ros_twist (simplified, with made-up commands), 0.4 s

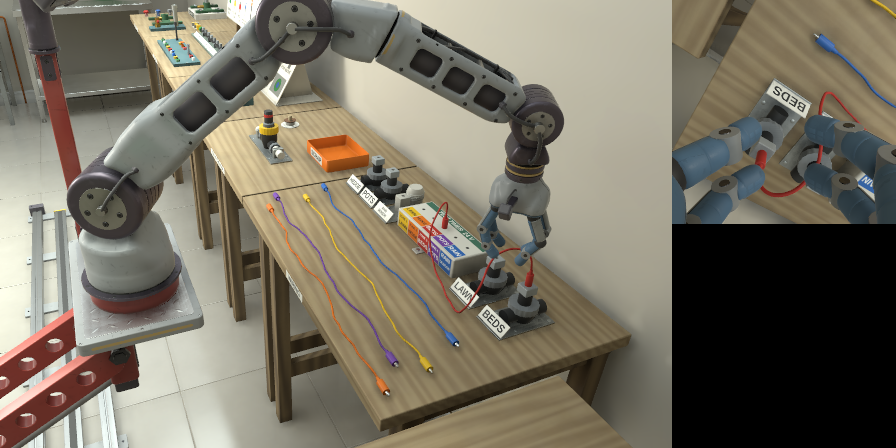R 873 -291 1049, 7 4 -100, -59 81 -1, 27, tips 18 -22 146, 18 22 147, -18 22 146, -18 -22 146. Base. Camera 240 -952 1602, 35 78 -51, 92 -40 2

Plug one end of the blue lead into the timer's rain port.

twist: {linear: {x: -0.068, y: 0.007, z: -0.010}, angular: {x: -0.61, y: 0.62, z: 0.65}}
gripper: {position: 0.028}
thumb: {thumb_x: 0.000, thumb_y: 0.000, thumb_z: 0.000}
index: {index_x: 0.000, index_y: 0.000, index_z: 0.000}
middle: {middle_x: 0.000, middle_y: 0.000, middle_z: 0.000}
ring: {ring_x: 0.000, ring_y: 0.000, ring_z: 0.000}
cmd_vel: {linear: {x: 0.000, y: 0.000}, angular: {z: 0.000}}
